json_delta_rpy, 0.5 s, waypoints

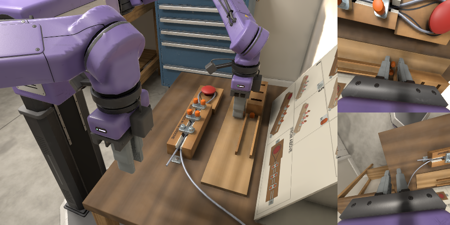R 420 -279 143, 0 0 -100, 0 100 0, 18. L 542 91 26, 0 0 -100, -5 100 0, 24. Base. Camera 623 -520 472, -36 71 -60, 91 42 -5

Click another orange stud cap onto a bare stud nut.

{"right": {"position": {"x": 0.2, "y": 0.0, "z": -0.2}}, "left": {"position": {"x": 0.2, "y": -0.1, "z": 11.7}, "grip": 0.00}}
